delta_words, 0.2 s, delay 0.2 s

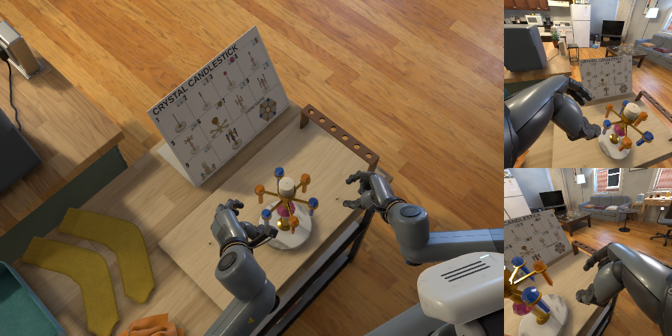R 206 1213 571, -63 75 20, 30 0 95, 26, tips 17 17 124, 26 76 125, 6 44 75, -13 40 67. L -49 1081 449, 41 79 45, 74 0 -67, 53, tips 17 -12 123, 27 -81 125, 6 -82 125, -13 -40 66. Camera 2229, -3 88 47, 100 4 0

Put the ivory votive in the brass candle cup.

R near 1 tipaway 0 open 1t500500500i501500500m500500500r500500500 L left 17 up 4 near 17 tipleft 1 close 1t500500500i500500500r500500500
